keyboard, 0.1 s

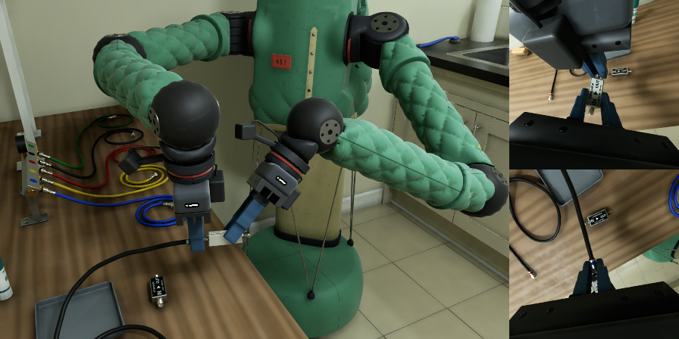R -93 399 557, -1 100 9, -13 -10 99, 10. L -40 394 568, -62 69 -38, -13 38 91, 24. Camera 534, -1 45 89, 100 1 0

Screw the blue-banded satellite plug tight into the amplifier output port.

R> i2 x10 L> k3 x24
